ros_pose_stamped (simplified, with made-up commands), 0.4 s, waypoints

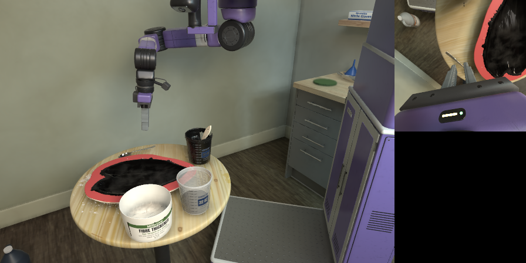R 625 273 125, 11 4 -99, -32 95 0, 22. Camera 158 1160 577, 25 -86 -44, -97 -26 -3
pose: {position: {x: 0.6251, y: 0.2732, z: 0.1250}, orientation: {x: -0.164, y: 0.985, z: 0.012, w: 0.058}}
gripper: {position: 0.0215}

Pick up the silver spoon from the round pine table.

pose: {position: {x: 0.6410, y: 0.2565, z: 0.0782}, orientation: {x: -0.406, y: 0.911, z: 0.027, w: 0.063}}
